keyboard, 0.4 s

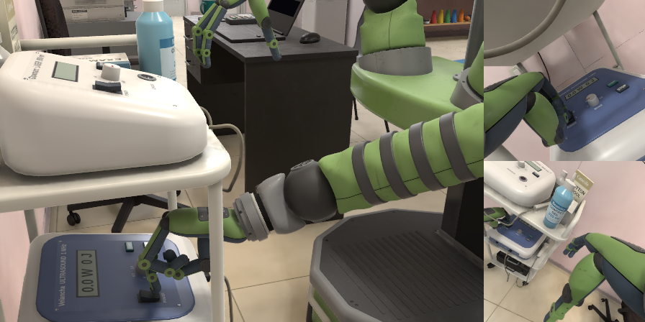R -1 194 957, 0 100 0, -95 0 -32, 118, tips 15 -28 141, 23 110 144, 6 110 144. L -117 436 597, -52 85 -7, 84 52 13, 0, tips 22 -48 91, 16 -41 143, 7 -34 81. Camera 1025, 0 39 92, 100 0 0

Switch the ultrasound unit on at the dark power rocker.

R> w1 L> f6 l2 index -1 -1 1
